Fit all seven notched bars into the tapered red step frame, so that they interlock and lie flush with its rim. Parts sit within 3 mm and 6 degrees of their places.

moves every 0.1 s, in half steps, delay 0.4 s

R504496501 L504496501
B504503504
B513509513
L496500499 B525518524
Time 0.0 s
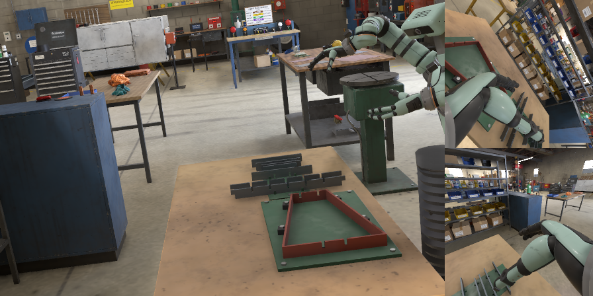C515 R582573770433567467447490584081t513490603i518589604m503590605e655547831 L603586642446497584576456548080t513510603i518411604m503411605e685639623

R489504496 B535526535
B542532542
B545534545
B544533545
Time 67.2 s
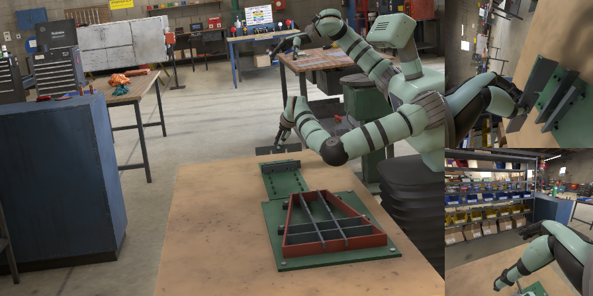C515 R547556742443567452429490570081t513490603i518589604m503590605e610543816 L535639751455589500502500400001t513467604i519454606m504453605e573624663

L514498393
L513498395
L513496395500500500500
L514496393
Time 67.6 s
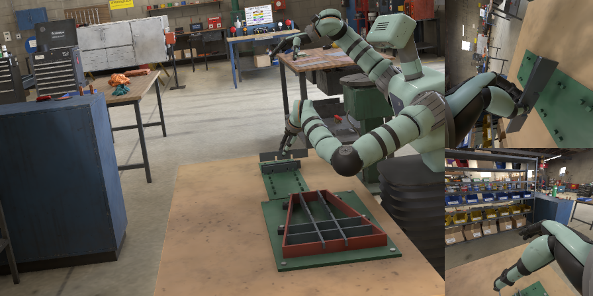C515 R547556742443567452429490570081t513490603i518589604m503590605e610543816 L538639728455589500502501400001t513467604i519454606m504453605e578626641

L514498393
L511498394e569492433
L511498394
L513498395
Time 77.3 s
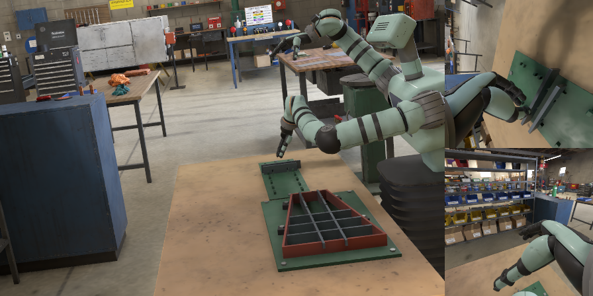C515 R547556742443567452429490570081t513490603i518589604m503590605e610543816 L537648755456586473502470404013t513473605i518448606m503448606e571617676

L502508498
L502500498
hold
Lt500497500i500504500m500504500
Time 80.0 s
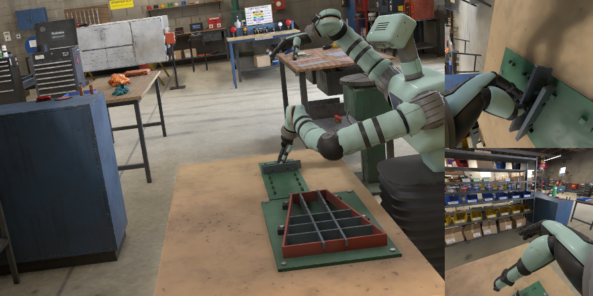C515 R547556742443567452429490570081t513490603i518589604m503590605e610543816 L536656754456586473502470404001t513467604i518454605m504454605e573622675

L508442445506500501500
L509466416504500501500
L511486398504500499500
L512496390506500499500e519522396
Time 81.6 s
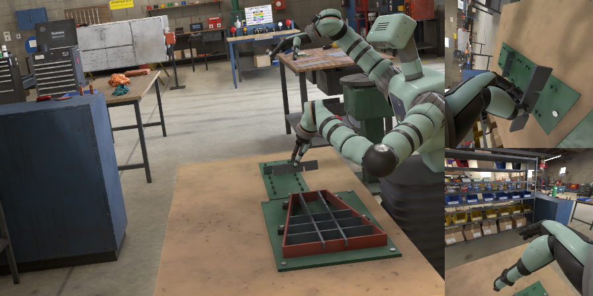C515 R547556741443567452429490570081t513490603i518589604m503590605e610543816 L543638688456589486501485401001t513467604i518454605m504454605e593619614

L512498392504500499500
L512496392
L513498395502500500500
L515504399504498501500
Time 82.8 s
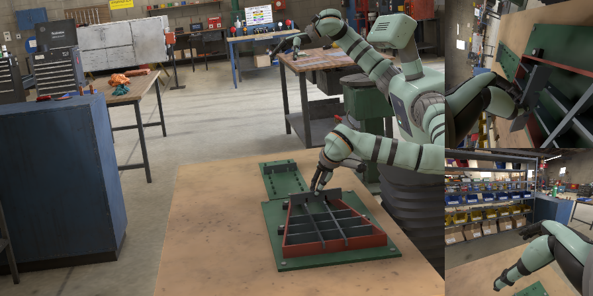C515 R547556741443567452429490570081t513490603i518589604m503590605e610543816 L549642629456590497501497400001t513467604i518454605m504454605e635618592

hold
hold
L501496504
hold
L504494503
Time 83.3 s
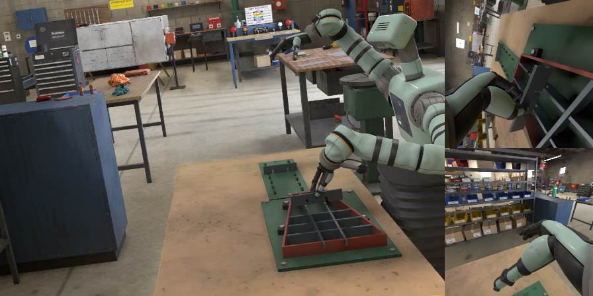C515 R547556741443567452429490570081t513490603i518589604m503590605e610543816 L550643628457590496502497400001t513467604i518454605m504454605e635618592

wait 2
L504500503500504502500
L503506505499506504500
L503508505500506502500
L503508505500504502500
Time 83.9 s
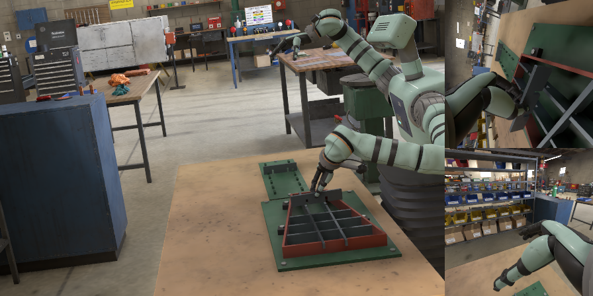C515 R547556741443567452429490570081t513490603i518589604m503590605e610543816 L549643628457590496502497400001t513467604i518454605m504454605e635618592

L504508503
L504510503
L504512503500502500500
L503516505
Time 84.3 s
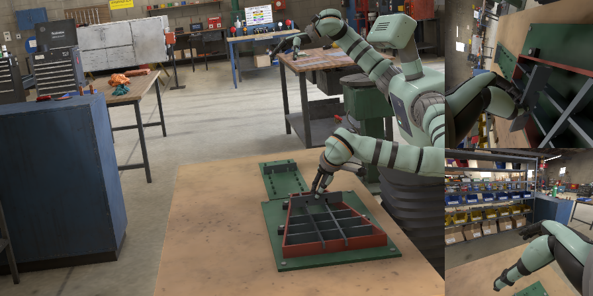C515 R547556741443567452429490570081t513490603i518589604m503590605e610543816 L550645628455589498498497400001t513467604i518454605m504454605e635620592

L502510509500500500500
L502504511t502486495i498512495
L502500513
L504498513
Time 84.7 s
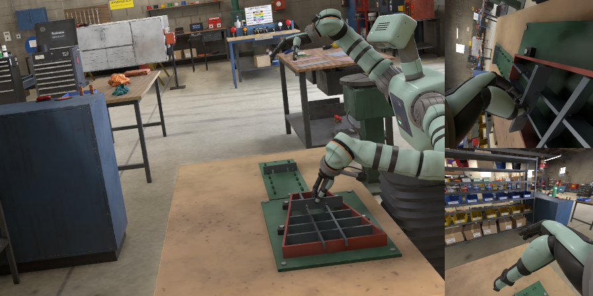C515 R547556741443567452429490570081t513490603i518589604m503590605e610543816 L550648629455589498497497400001t513467604i518454605m504454605e635622593

L502502509
L501506504
L502506502
L504506501
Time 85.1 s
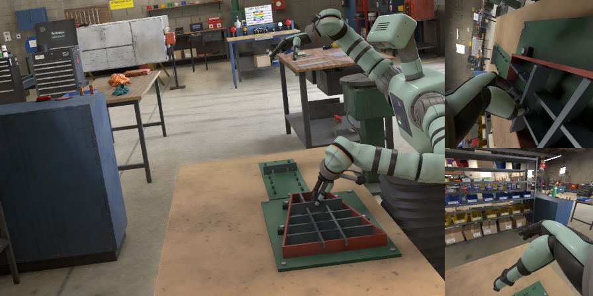C515 R547556741443567452429490570081t513490603i518589604m503590605e610543816 L549650630455589498497497400001t513468604i517454605m504454605e635624593

L504506501t502485494m500504498
L502504502
L502500502
hold
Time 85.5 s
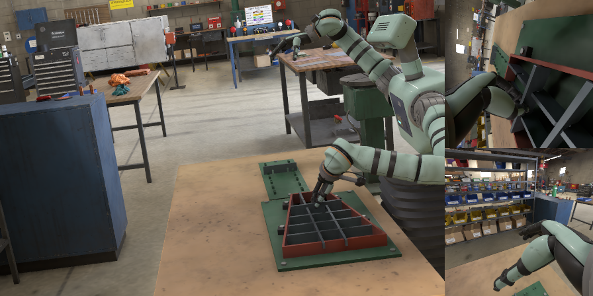C515 R547556741443567452429490570081t513490603i518589604m503590605e610543816 L549652631455589498497497400001t513468604i516454605m504455605e635625594

hold
L504496501t501492497i500506498m500502499
Lt500499500i500501500m500501500
Lt500501500i500499500m500499500
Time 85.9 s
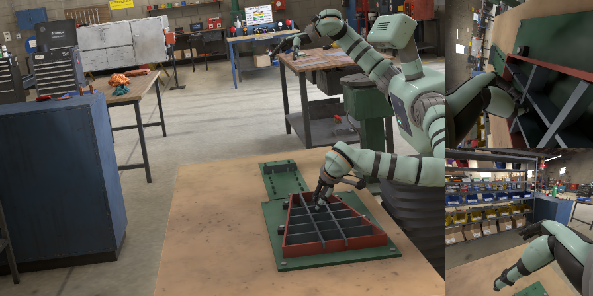C515 R547556741443567452429490570081t513490603i518589604m503590605e610543816 L549654631455589498497497400001t513468604i516454605m503454605e635626594

L502496502t500502500i500499500m500498500
Lt500502500i500498500m500498500
Lt500502500i500497500m500497500
Lt500505500i500494500m500494500
Lt500504500i501495500
hold
Li501499500
L502486500
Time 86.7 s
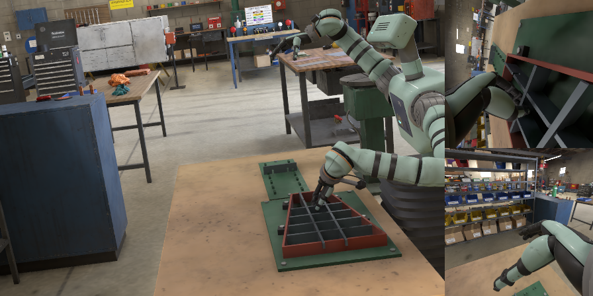C515 R547556741443567452429490570081t513490603i518589604m503590605e610543816 L549654631455589498497497400007t513471604i516451606m503451605e635626594

L502468500
L501450514
L499440540
L494450566502498500500
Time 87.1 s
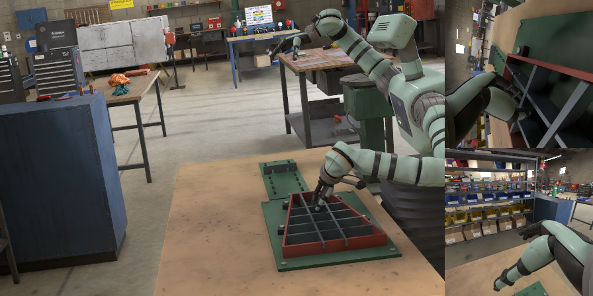C515 R547556741443567452429490570081t513490603i518589604m503590605e610543816 L549654631455589498497497400015t513475604i517446606m503446605e635626594

L491474592504498501500
L488492608
L488496612504500499500
L490496612e431522532
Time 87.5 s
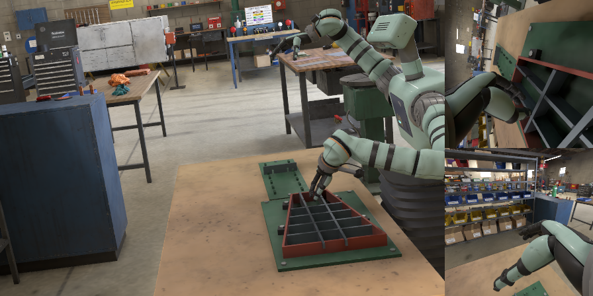C515 R547556741443567452429489570081t513490603i518589604m503590605e610543816 L549645635455589498497497400016t513475604i517447606m503446605e633620593

L490496612506500501500
L490496612
L490496612504498501500
L490496612504498501500
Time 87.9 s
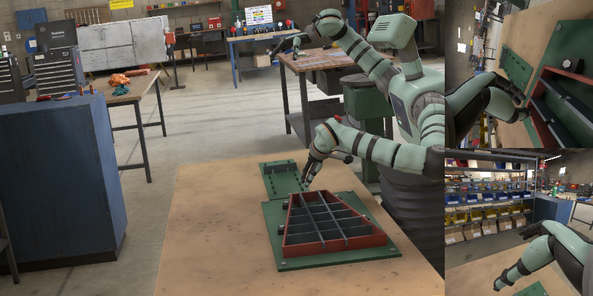C515 R547556741443567452429490570081t513490603i518589604m503590605e610543816 L546642656456590499498498400016t513475604i517447606m503446605e622619596

L489496614504500501500e424528569
L489496614504500501500e427528578
L490498612504500501500
L490496612506500501500
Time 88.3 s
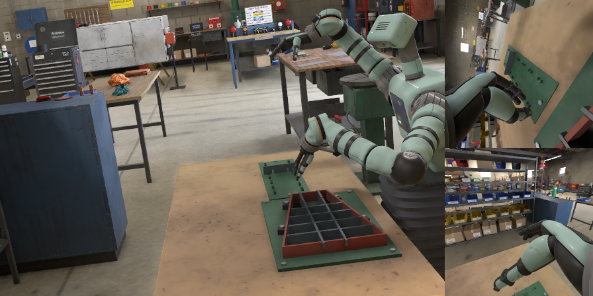C515 R547556741443567452429489570081t513490603i518589604m503590605e610543816 L543642680456590501500501400016t513475604i517447606m503446605e606624605

L490496612
L490496612504498501500
L490498612504498501500e460512598
L490502610504500501500e470514598
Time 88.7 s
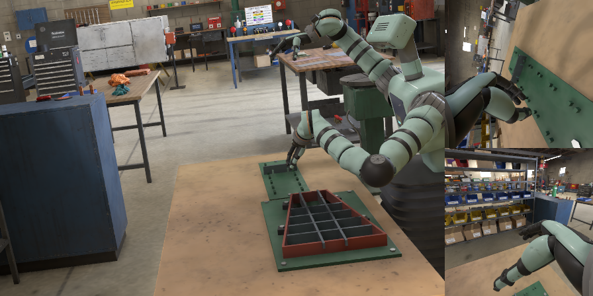C515 R547556742443567452429490570081t513490603i518589604m503590605e610543815 L540642704456590502500503400016t513475604i517447606m503446605e590628621

L491510602504500501500
L495516584
L497520560
L500516533
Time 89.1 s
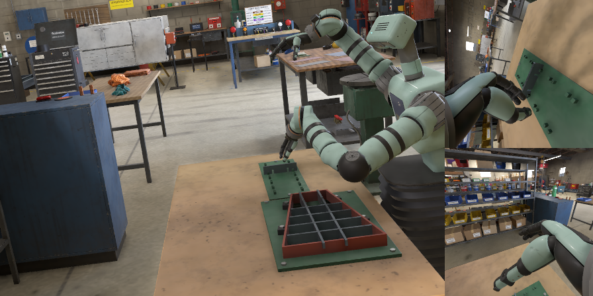C515 R547556742443567452429490570081t513490603i518589604m503590605e610543815 L537642728456590504501505400016t513475604i517447606m503446605e579629641

L502506513
L502500502
hold
hold
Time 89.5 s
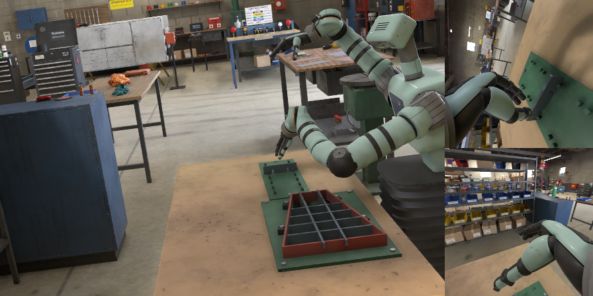C515 R547556742443567452429490570081t513490603i518589604m503590605e610543816 L535646747457590505502506400016t513475604i517447606m503446605e576631657

hold
hold
L503498496
hold
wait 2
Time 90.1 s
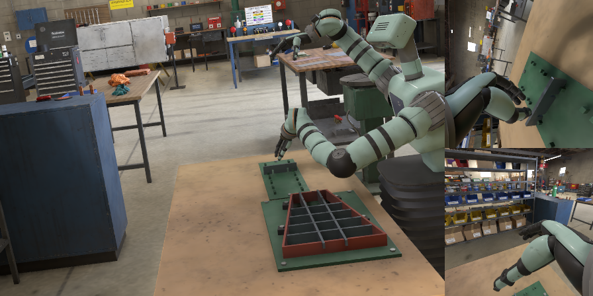C515 R547556742443567452429490570081t513490603i518589604m503590605e610543816 L535647748456590506501507400016t513475604i517447606m503446605e576632658

L502510500
L502522498500498500500
L502528498
L500528498
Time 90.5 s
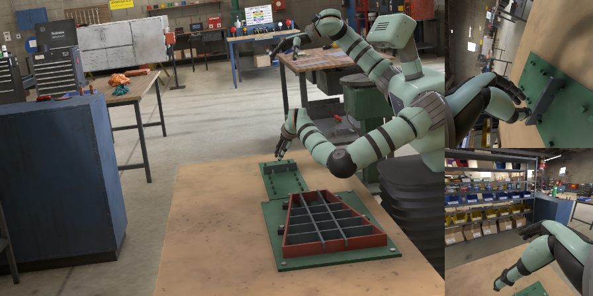C515 R547556742443567452429490570081t513490603i518589604m503590605e610543816 L535647748456590506501507400016t513475604i517447606m503446605e576632658

L502526498
L502520500
L502510500
hold
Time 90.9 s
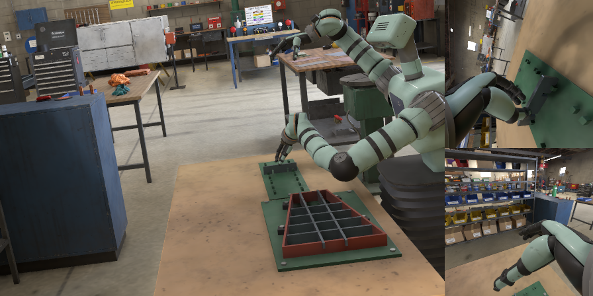C515 R547556742443567452429490570081t513490603i518589604m503590605e610543816 L535652748456590505502507400016t513475604i517447606m503446605e577634658

hold
Lt500497500i501504500m500503500
Lt500495500i501506500m500505500
L502498498t500495500i500506500m500505500
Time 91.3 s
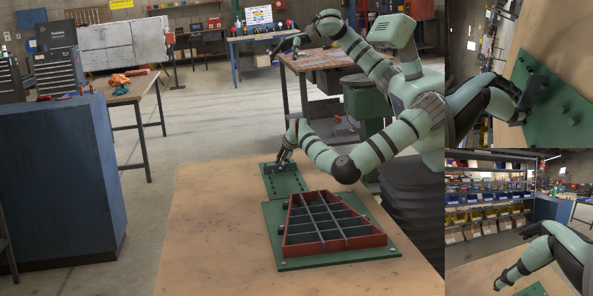C515 R547556742443567452429490570081t513490603i518589604m503590605e610543816 L535657748456590505502507400016t513475604i517447606m503446605e579637658

Lt500495500i500507500m500505500
Lt500496500i500507500m500505500
Lt500495500i500505499m500506500
Lt500499500i499503499m500502500
Lt501493497i499507497m500502498
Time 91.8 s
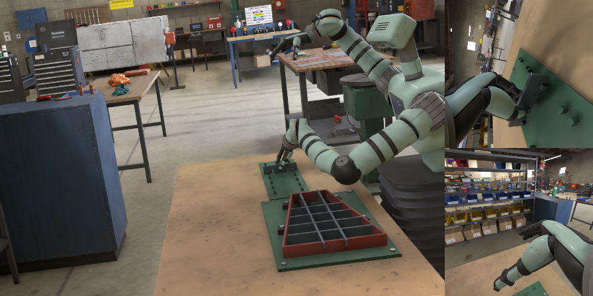C515 R547556742443567452429490570081t513490603i518589604m503590605e610543816 L535657748456590505502507400006t513470604i518452606m503451605e579637658

Lt502486494i499510496m500503497
Lt502481492i499512495m500504497
hold
hold
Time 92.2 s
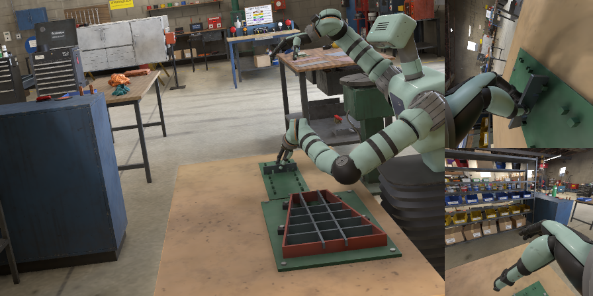C515 R547556742443567452429490570081t513490603i518589604m503590605e610543816 L535657748456590505502507400003t513470605i518455606m503454606e579637658

L502480498
L502462498
L502446498
L503434492
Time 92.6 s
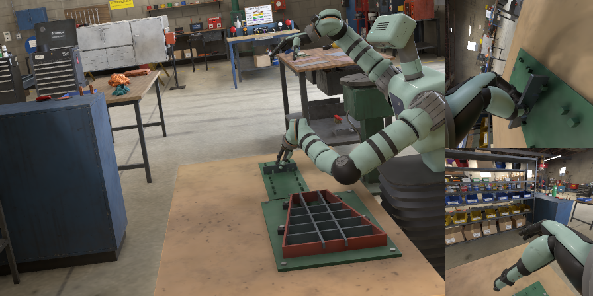C515 R547556742443567452429490570081t513490603i518589604m503590605e610543816 L535657748456590505502507400001t513469604i518456606m503455605e579637658

L508434469
L511444443
L514466415e513492431
L517486397e526506415
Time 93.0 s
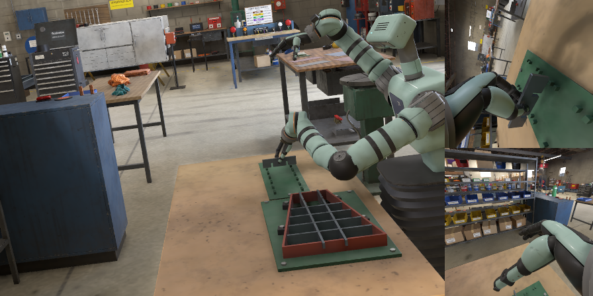C515 R547556742443567452429490570081t513490603i518589604m503590605e610543816 L535649748456590505502507400001t512468604i518455606m503454605e577633658

L516496391498500500500e535504409
L516500391e541500410
L516498391e549496411
L516498391e555494412
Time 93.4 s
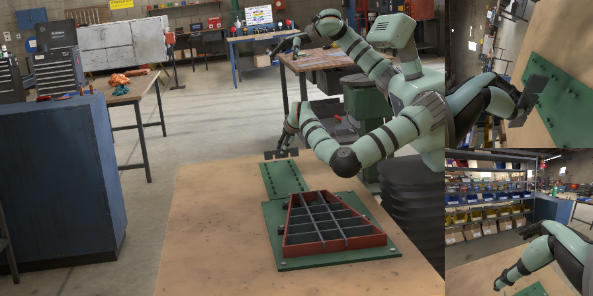C515 R547556742443567452429490570081t513490603i518589604m503590605e610543816 L537639734456590505502507400001t512468604i518455606m503454605e577628647

L518498391e560490417
L518498391496500497500e565488424
L516498391
L516498393
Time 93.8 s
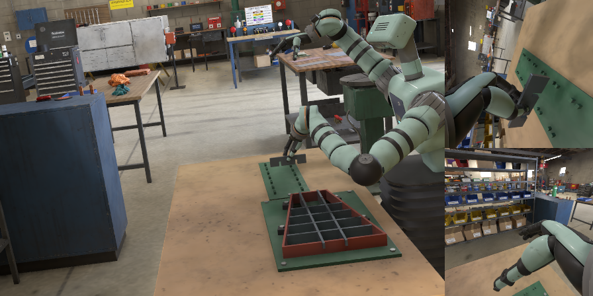C515 R547556742443567452429490570081t513490603i518589604m503590605e610543816 L540639710456589505502507400001t512468604i518455606m503454605e586629627

L516500393
L516498391498500500500
L516498391e573484458
L518498393e569490468
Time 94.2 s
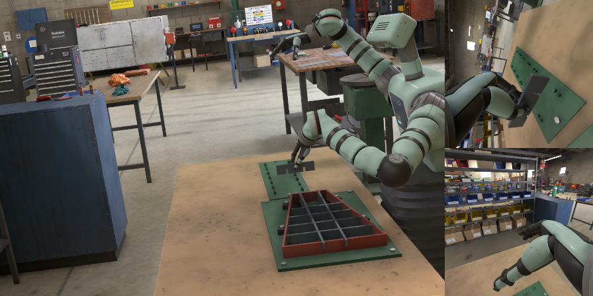C515 R547556741443567452429490570081t513490603i518589604m503590605e610543816 L543639686456590504502506400001t512468604i518455606m503454605e601626610

L517504397498500500500t502484494i499513494m501505498
L515510405
L511516431
L508518455
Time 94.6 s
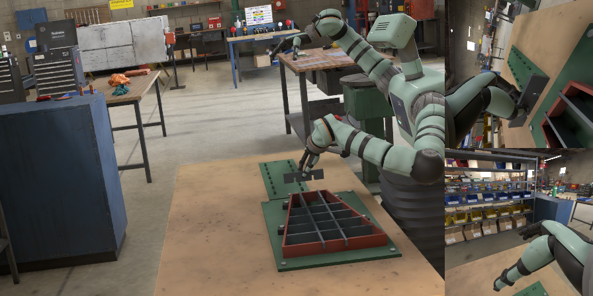C515 R547556741443567452429490570081t513490603i518589604m503590605e610543816 L547639662456590504502506400001t512468604i518455606m503454605e618622598

L504510478i495510496
L503500494
Lt504482493m500506497
L504496501498500500500
